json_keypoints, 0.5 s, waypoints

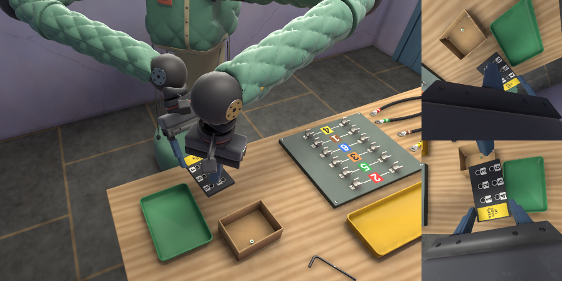R 833 307 115, 38 44 -82, 75 -66 0, 72. L 911 373 154, 0 0 -100, -10 -100 0, 0. Camera 1303 475 671, -68 -19 -71, -28 96 0
{"right": {"points": [788.1, 255.0, 212.6, 798.8, 337.7, 114.7, 868.2, 276.7, 114.3]}, "left": {"points": [911.2, 373.5, 273.6, 910.2, 363.5, 153.6, 912.2, 383.4, 153.6]}}

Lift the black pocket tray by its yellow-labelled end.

{"right": {"points": [793.1, 251.2, 214.9, 805.3, 330.9, 116.9, 868.6, 278.1, 116.5]}, "left": {"points": [907.3, 365.0, 253.3, 905.5, 355.0, 133.3, 908.8, 374.8, 133.3]}}
